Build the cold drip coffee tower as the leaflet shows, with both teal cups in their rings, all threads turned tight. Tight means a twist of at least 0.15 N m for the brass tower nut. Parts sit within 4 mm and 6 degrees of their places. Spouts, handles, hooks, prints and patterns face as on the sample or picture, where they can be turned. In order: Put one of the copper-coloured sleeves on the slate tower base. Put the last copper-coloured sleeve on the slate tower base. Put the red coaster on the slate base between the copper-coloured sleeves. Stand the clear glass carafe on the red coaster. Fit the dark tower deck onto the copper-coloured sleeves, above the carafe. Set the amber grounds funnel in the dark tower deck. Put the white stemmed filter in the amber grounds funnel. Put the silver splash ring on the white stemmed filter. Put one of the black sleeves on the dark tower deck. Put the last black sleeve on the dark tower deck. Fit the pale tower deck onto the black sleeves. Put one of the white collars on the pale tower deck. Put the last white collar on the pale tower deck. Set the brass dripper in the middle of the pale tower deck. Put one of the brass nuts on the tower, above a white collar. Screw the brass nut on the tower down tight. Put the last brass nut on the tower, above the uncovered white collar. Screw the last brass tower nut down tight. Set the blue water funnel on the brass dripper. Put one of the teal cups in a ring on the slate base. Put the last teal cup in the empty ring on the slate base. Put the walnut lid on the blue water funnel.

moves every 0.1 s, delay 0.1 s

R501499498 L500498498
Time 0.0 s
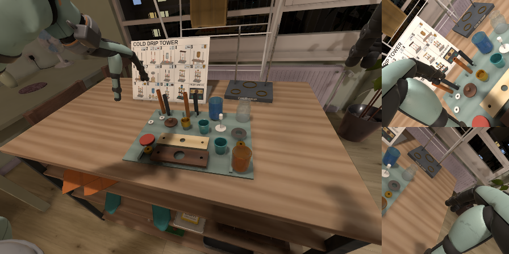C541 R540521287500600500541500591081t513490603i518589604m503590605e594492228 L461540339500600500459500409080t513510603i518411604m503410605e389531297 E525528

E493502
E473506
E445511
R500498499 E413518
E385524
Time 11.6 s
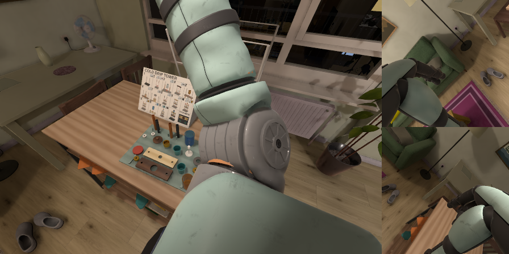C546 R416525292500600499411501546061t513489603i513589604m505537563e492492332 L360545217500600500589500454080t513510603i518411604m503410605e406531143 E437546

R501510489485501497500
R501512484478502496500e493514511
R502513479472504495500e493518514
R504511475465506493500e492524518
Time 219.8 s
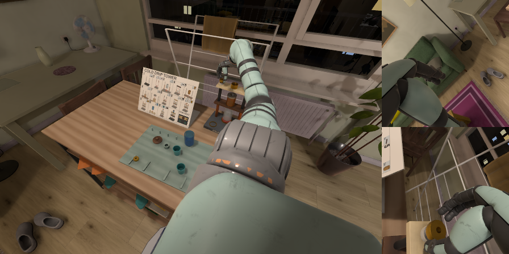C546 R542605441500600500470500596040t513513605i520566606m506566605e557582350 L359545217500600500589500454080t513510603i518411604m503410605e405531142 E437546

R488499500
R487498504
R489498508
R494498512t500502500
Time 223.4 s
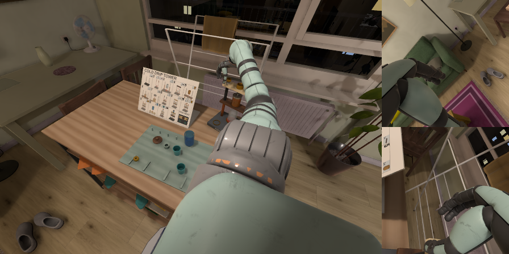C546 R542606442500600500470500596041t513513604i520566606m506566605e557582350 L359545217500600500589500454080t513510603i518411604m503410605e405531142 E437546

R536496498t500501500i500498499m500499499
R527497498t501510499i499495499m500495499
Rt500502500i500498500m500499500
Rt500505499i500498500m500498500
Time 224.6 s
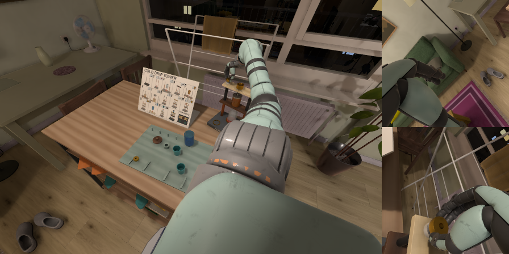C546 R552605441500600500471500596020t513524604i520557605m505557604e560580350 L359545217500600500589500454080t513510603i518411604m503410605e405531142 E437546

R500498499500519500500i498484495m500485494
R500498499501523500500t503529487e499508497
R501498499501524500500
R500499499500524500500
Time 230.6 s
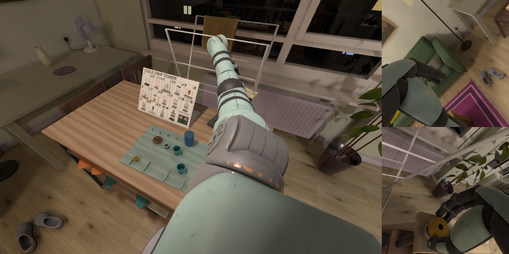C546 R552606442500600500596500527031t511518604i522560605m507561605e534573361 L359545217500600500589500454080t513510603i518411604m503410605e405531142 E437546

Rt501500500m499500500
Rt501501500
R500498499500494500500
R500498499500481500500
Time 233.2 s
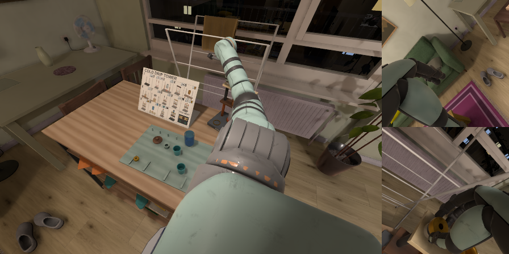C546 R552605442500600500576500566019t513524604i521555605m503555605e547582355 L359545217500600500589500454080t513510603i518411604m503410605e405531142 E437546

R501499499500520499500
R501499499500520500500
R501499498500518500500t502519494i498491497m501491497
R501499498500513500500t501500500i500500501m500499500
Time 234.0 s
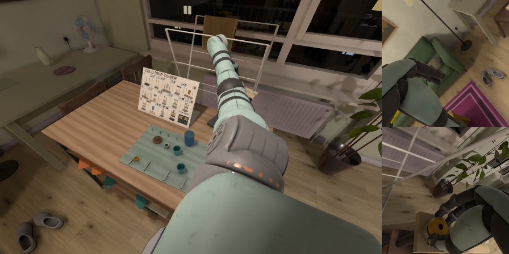C546 R552606442500600500597500526023t512521604i522557605m503557605e534573361 L359545216500600500589500454080t513510603i518411604m503410605e406531142 E437546

Rt500495500i499505500m501505500
Ri499503500m501503500
Rt500498500
R500497498500493500500i499500500m501500500
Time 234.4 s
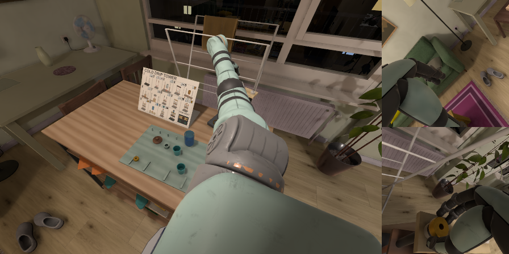C546 R552606442500600500596500526031t512517604i521561605m504561605e534573361 L359545217500600500589500454080t513510603i518411604m503410605e405531142 E437546

R500497498500480500500
R501497498500472500500e531520485
R502498498500469500500
R502498498500468501500
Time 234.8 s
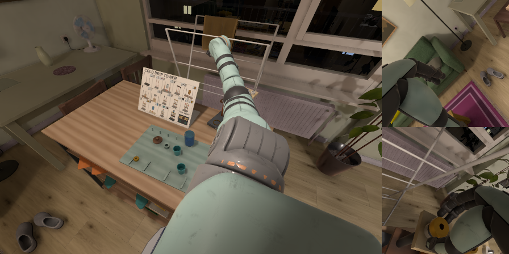C546 R552606442501600500587499550031t512517604i520561605m505561605e542579358 L359545216500600500589500454080t513510603i518411604m503410605e406531142 E437546

R501498498500469501500
R500497499500469501500
R500497499500469501500
R500497499501476500500
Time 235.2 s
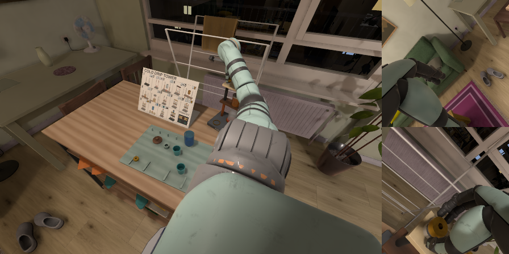C546 R552605442500600500554500584031t512517604i520561605m505561605e553583352 L359545217500600500589500454080t513510603i518411604m503410605e405531142 E437546

R500498499501489500500
R500498499500497500500
hold
Rt500505500i500495500m500495500
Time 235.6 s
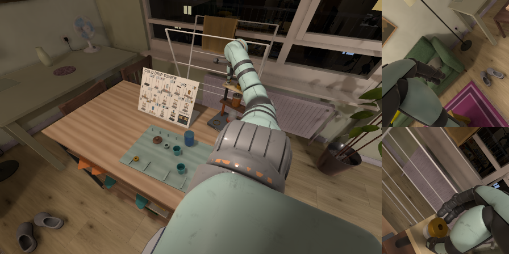C546 R552605442500600500534500594031t512517604i520561605m505561605e557583350 L359545217500600500589500454080t513510603i518411604m503410605e405531142 E437546

hold
Ri500495500m500495500
R501498498t500499500i500495500
Rt501506499i499497499m500497499
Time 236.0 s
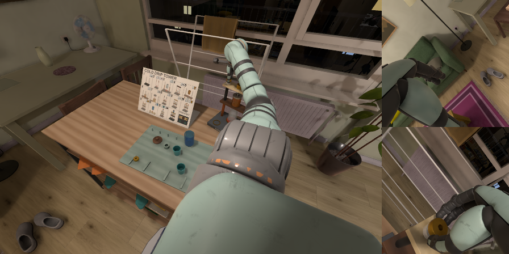C546 R552605442501600500534500594024t512520604i520556606m505557606e557583350 L359545217500600500589500454080t513510603i518411604m503410605e405531142 E437546

Rt502519495i498492498m500492497
Rt503530489i498487495m500486494
Rt503527490m500488495
R501498499500505500500t503528489i498485495m499486494
R500498499500515500500m499485494
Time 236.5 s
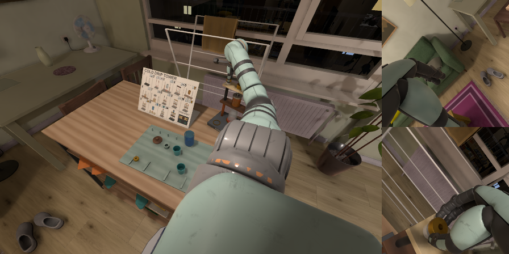C546 R552605442501600500534500594020t513523604i520555605m506556605e557583350 L359545217500600500589500454080t513510603i518411604m503410605e405531142 E437546

R500498499500522500500t503529488
R500499499500523500500t504530487i497484495m500484493
R500499498500523500500t504531486i497484494
R501499498500523500500m499484493
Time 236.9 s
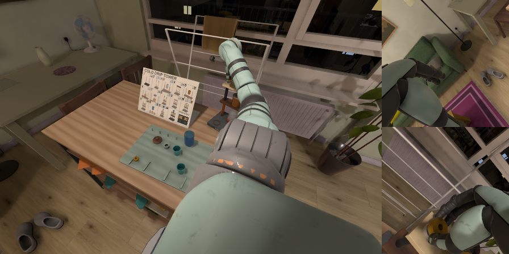C546 R552605442501600500559500581020t512523604i520555605m505555605e552583353 L359545217500600500589500454080t513510603i518411604m503410605e405531142 E437546

R500499499500523500500
R500499498500523500500e481491510
R501499498500523500500
R501499498500523500500
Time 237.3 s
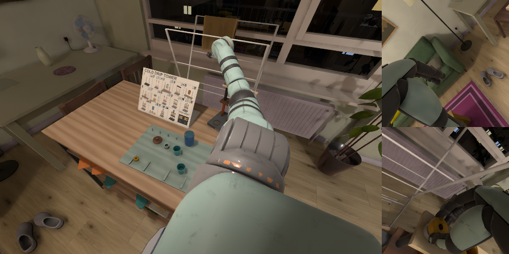C546 R552605442500600500583500556020t512524604i520555605m505556605e544580357 L359545217500600500589500454080t513510603i518411604m503410605e405531142 E437546

R501499498500520500500t502516495i499491498m500492497
R501499499500514500500t499500500i500500501m500500501
R501499498501508500500t500499500i500501500m500501500
Rt500499500i500502500m500502500
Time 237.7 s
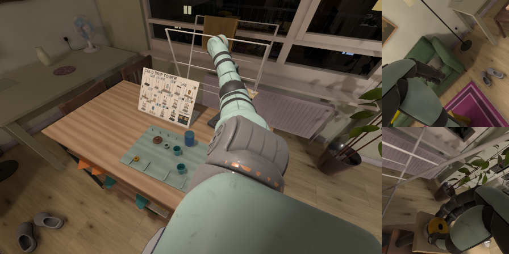C546 R552605442501600499596499529022t513522604i521556606m505556606e535574361 L359545217500600500589500454080t513510603i518411604m503410605e406531142 E437546

R501499499500501501500t500499499i500502499m500502499
Rt500498500i499502500m500503500
R500498498500500500500t500496500i499504500m500504500
R500498498t500496500i500503500
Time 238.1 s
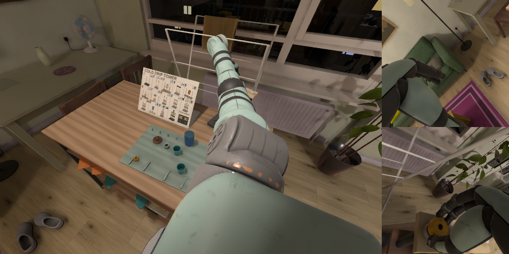C546 R552606442500600500597500526027t512520604i521559605m505559605e534573361 L359545216500600500589500454080t513510603i518411604m503410605e405531142 E437546

Rt500498500m500501500
R500498499500493500500
R500498499500480500500t500501500
R501498498500471500500
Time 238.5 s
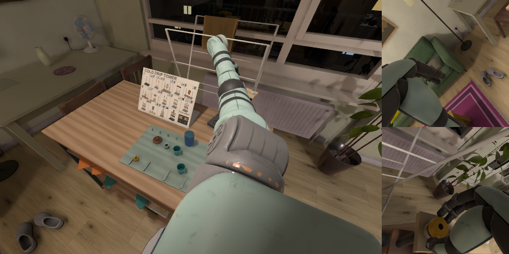C546 R552606442500600500595500530032t512517604i520561605m505561605e536575361 L359545217500600500589500454080t513510603i518411604m503410605e405531142 E437546

R502498497500469500500
R502497498500469500500e532509486
R500497499500469501500
R500498499500468501500
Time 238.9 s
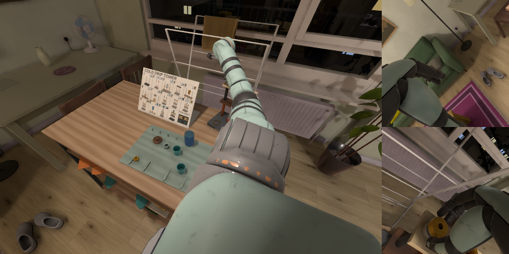C546 R552605442501600500572499569031t512517604i521561605m505561605e548582355 L359545216500600500589500454080t513510603i518411604m503410605e405531142 E437546

R500498499500468500500
R500498498500476500500
R501498498500489501500
hold
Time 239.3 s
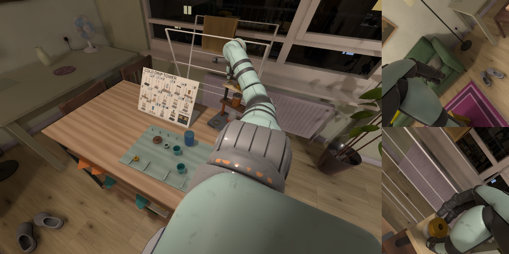C546 R552605442501600500536500593031t512518604i521561605m505561605e557583350 L359545217500600500589500454080t513510603i518411604m503410605e405531142 E437546

R500498499
Rt500504500i499495500m500495500
hold
Rt500504500i500495500m500495500
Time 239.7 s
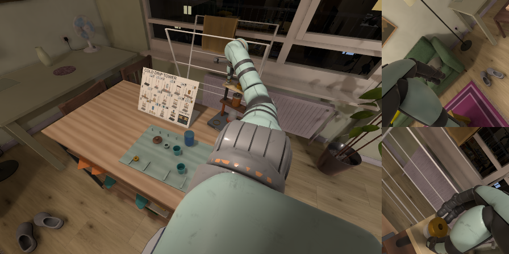C546 R552605442500600500534500594030t513518604i520560605m505560605e558582350 L359545217500600500589500454080t513510603i518411604m503410605e405531142 E437546

Rt500504501i500499500m500499500
Rt501505499i500497499m500496498
Rt502517495i499491497m500491496
Rt503528488i498485495m500485493
Rt503530486i498484494m499484493
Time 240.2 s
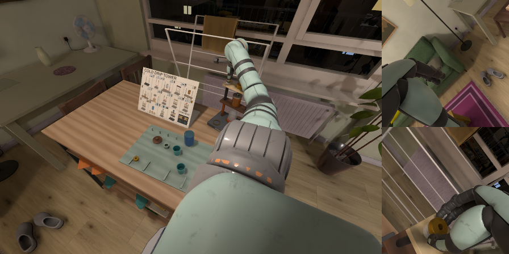C546 R552605442500600500534500594022t513522604i520557605m505556605e558582350 L359545217500600500589500454080t513510603i518411604m503410605e405531142 E437546

R500498499501505500500t504530486i497483494m499484493
R500498499500515500500t504530487
R500498499500521500500
R500498499500523500500
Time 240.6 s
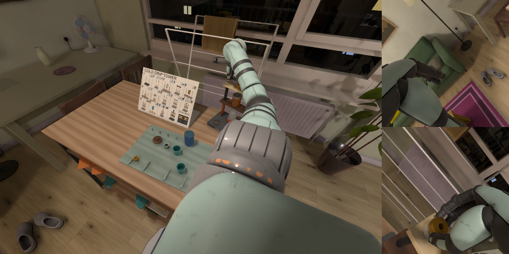C546 R552605442500600500540500592020t513524604i520556605m504555605e556583351 L359545217500600500589500454080t513510603i518411604m503410605e405531142 E437546

R500498498500524500500
R500499498500524499500
R501499498500523499500
R501498498500523500500
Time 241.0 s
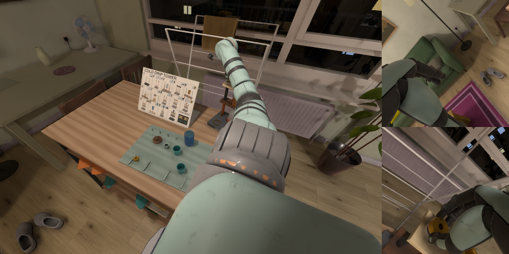C546 R552605442500600500572500569020t513523604i520556605m504555605e548582354 L359545217500600500589500454080t513510603i518411604m503410605e405531142 E437546

R501498498500523500500
R500498498500523500500
R500498498500520500500t501516495i499491498m500492497
R501498498500514500500t499500500i500499500m500499500
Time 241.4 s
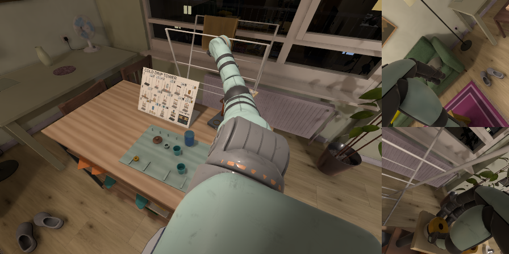C546 R552605442500600500592500540020t514523604i520556605m504555605e539577359 L359545217500600500589500454080t513510603i518411604m503410605e405531142 E437546

R501498498500508500500t500499500i500501500m500501500
Rt500499500i500501500m500502500
Rt500499500i500502500m500502500
Rt500498500i500502500m500502500
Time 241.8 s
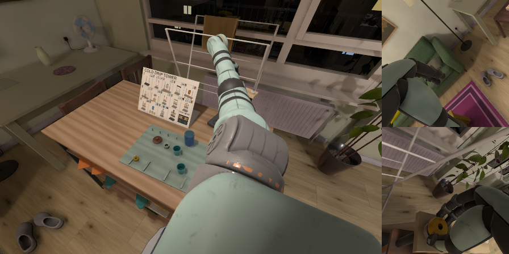C546 R552605442500600500596500526024t513521604i520558605m504557605e534573361 L359545216500600500589500454080t513510603i518411604m503410605e405531142 E437546

Rt500497500i499503500m500503500
Ri499502500m500502500
Rt500498500i500500499
R500498499501493500500i501500500m501501500
R500498499501480500500
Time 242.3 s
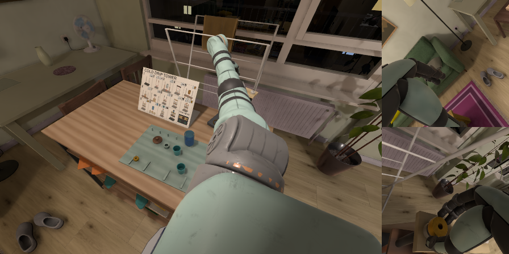C546 R552605442500600500596500526030t513518604i519561605m504560605e534573361 L359545217500600500589500454080t513510603i518411604m503410605e405531142 E437546

R501498498500472500500e531518486
R502498498500469500500
R501497498500468500500
R501498498500468501500t499500500
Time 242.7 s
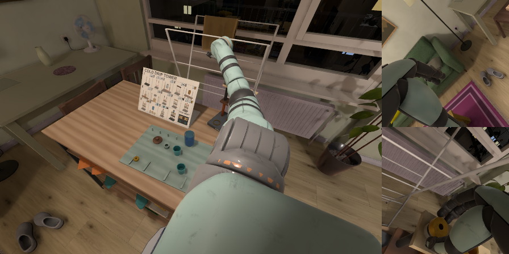C546 R552606442501600500580499560031t513517604i520561605m505561605e546581356 L359545216500600500589500454080t513510603i518411604m503410605e405531142 E437546

R500498499500469501500
R500497499500469500500
R500497499500476500500
R501498499500489500500
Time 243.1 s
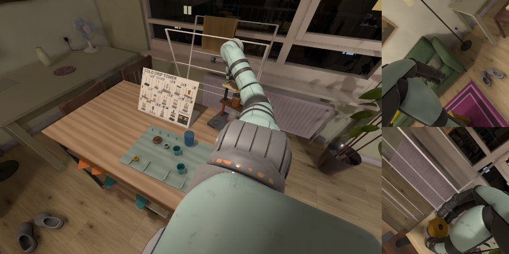C546 R552605442500600500543500590031t512517604i520561605m505561605e556583351 L359545217500600500589500454080t513510603i518411604m503410605e405531142 E437546

hold
hold
Rt500505500i500495500m500495500
hold
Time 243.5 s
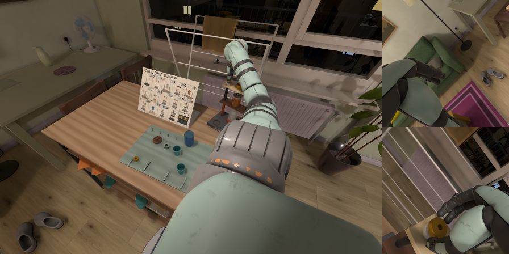C546 R552605442500600500534500594031t512517604i520561605m505561605e558583350 L359545217500600500589500454080t513510603i518411604m503410605e405531142 E437546

Ri500495500m500495500
Rt500499500i500495500m500495500
Rt501511497i499495498m500495498
R500498498t503524492i498489496m500490495
Rt504533486i497485494m499486493
Rt504531487i498485495
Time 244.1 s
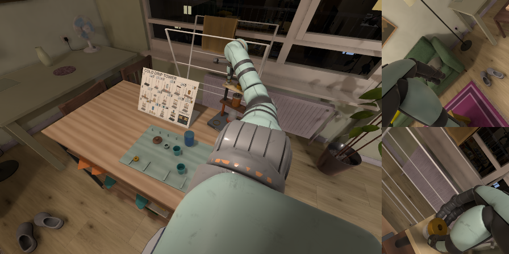C546 R552606442500600500534500594021t512522604i520556605m505555605e557583350 L359545217500600500589500454080t513510603i518411604m503410605e405531142 E437546

R500497498500505500500t504531487i498484495m500485494
R500498499500514500500
R500498499500521500500
R500498499500523500500
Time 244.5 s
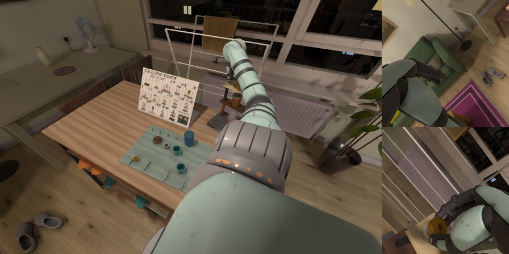C546 R552606442500600500540500592020t512523604i520556605m505555605e556583351 L359545217500600500589500454080t513510603i518411604m503410605e405531142 E437546

R500499499500524500500
R500499498500524500500
R500499499500523500500
R500499499500523500500
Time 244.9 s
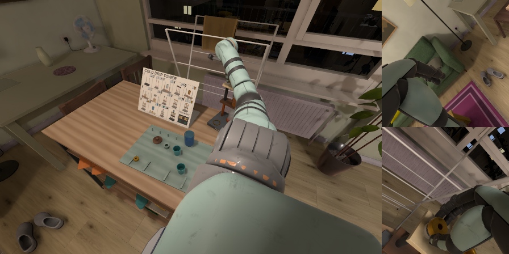C546 R552606442500600500572500569020t511523604i521555605m506555605e549582355 L359545217500600500589500454080t513510603i518411604m503410605e405531142 E437546

R500499498500523500500t507531487m498485493
R500499499500523500500
R500499499500520500500t503517495i498492498m499492497
R500499499500514500500t499500500i500499500m501500500
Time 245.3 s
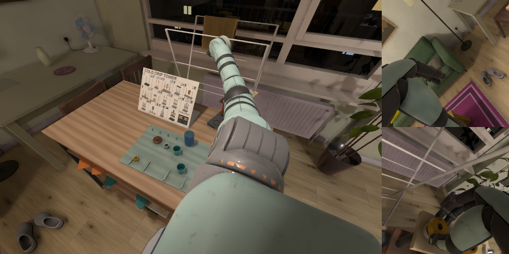C546 R552606442500600500592500540020t512523604i520555605m505555605e539577359 L359545217500600500589500454080t513510603i518411604m503410605e405531142 E437546

R500499499500508500500t499499500i500501500m501501500
R500499499500504500500t499499500i500501500m501501500
Rt500499500i500502500m501502500
Rt500498500i500502500m501502500
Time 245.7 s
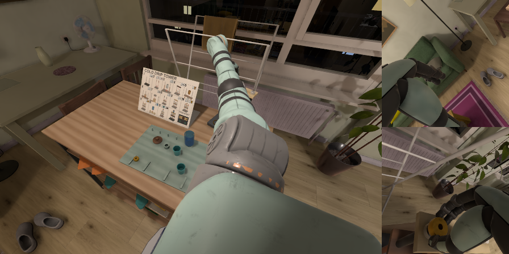C546 R552606442500600500597500526024t511521604i521557606m506557605e534573361 L359545217500600500589500454080t513510603i518411604m503410605e405531142 E437546

Rt501496500i500504500m500504500
R501498498m499503500
Rt502498500i500502500
Rt501500500m499500500
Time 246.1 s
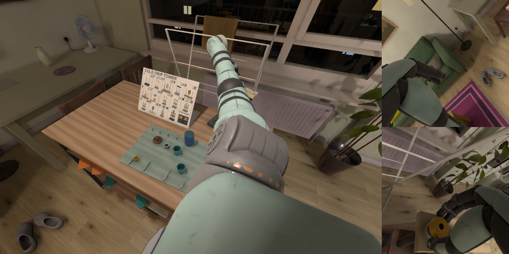C546 R552606442500600500597500526030t511518604i521560606m507561605e534573361 L359545217500600500589500454080t513510603i518411604m503410605e405531142 E437546

R501498499500492500500
R500498499500480500500e524516490
R501498498500472500500
R502497497500469500500i499500500
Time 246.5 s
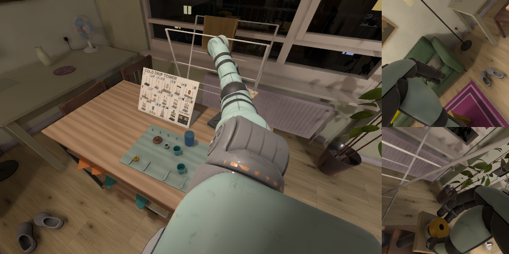C546 R552606442500600500592500539032t512517604i521561606m505561605e539577359 L359545216500600500589500454080t513510603i518411604m503410605e406531142 E437546

R501497498500468501500
R500498498500468501500
R500498499500469500500
R500497499500469500500
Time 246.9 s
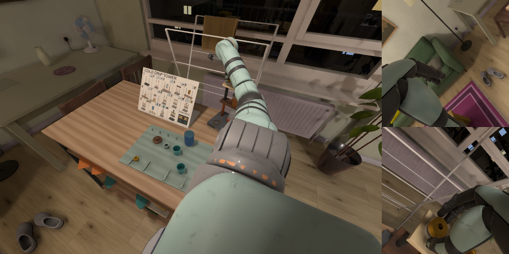C546 R552605442500600500563500577032t512517604i520561606m505561605e552582353 L359545217500600500589500454080t513510603i518411604m503410605e405531142 E437546

R501497499500476500500
R501498498501489500500
hold
R500498499500500501500
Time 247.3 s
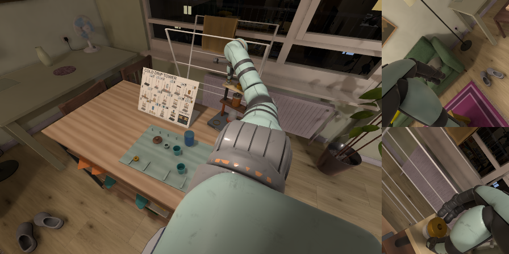C546 R552605442501600500534499594032t512517604i520561606m505561605e558582350 L359545217500600500589500454080t513510603i518411604m503410605e405531142 E437546

Rt501505500i500494500m500495500
R500498499500500500500
Ri500494500m500495500
Rt500499500i500498500m500499500
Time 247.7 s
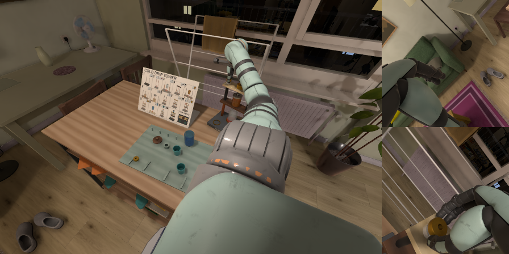C546 R552605442500600500534500594025t513520604i520558606m505558605e558582350 L359545217500600500589500454080t513510603i518411604m503410605e405531142 E437546

Rt501511497i499493498m500494498
Rt502524492i499487496m499489495
Rt503532487i498483494m499485493
hold
R500498498500505500500t503531487i497483494m500485494
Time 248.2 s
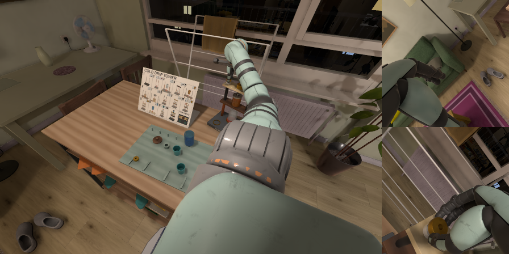C546 R552605442500600500534500594020t513523604i520555605m505555605e558582350 L359545217500600500589500454080t513510603i518411604m503410605e405531142 E437546

R501498499500515500500
R501498499500521500500
R500498498500523500500
R500499498500523500500
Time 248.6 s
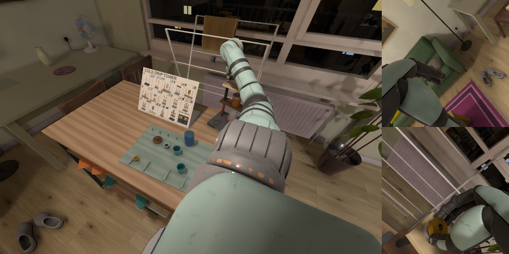C546 R552605442500600500555500584020t512523604i520555605m506556605e555582351 L359545217500600500589500454080t513510603i518411604m503410605e405531142 E437546

R501499498500523500500
R501499498500523500500
R501499498500523500500t506531486m499484493
R501499498500523500500
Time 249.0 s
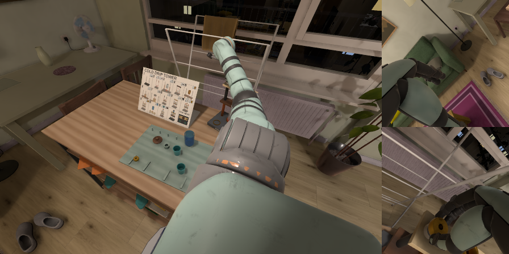C546 R552605442500600500580500559020t511523604i520555605m506556605e547581356 L359545217500600500589500454080t513510603i518411604m503410605e405531142 E437546

R501499498500524500500
R501499498500520500500t502517495i499491497m500492497
R501499498500514500500t499500500i500499500m501500500
R501499498500508500500t499499500i500501500m500501500
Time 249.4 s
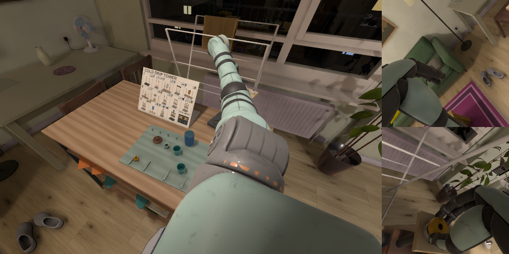C546 R552605442500600500595500531021t512523604i521555605m506556605e537576360 L359545217500600500589500454080t513510603i518411604m503410605e406531142 E437546

R501499498500503500500t500499500i499502500m500501500
Rt500499500i499502500m500502500
Rt500498500i500502500m500503500
Rt500496500i500505500m500504500
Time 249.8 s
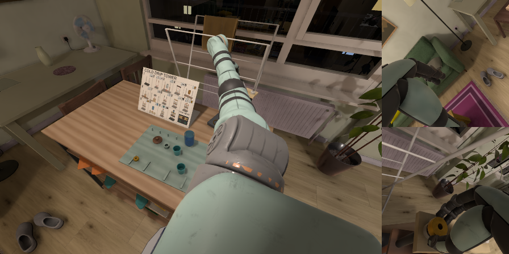C546 R552606442500600500597500526026t512520604i520558606m506558605e535573361 L359545216500600500589500454080t513510603i518411604m503410605e405531142 E437546

R500498499t501497500i500503500
hold
Rt501500500
R500498499500489500500
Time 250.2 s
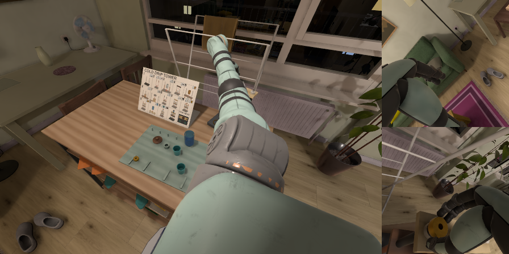C546 R552606442500600500596500526032t512517604i520561606m506562605e535573361 L359545217500600500589500454080t513510603i518411604m503410605e405531142 E437546

R500498499500469500500e535521485
R501498498500455500500
R502497497500451500500
R502497498500450501500
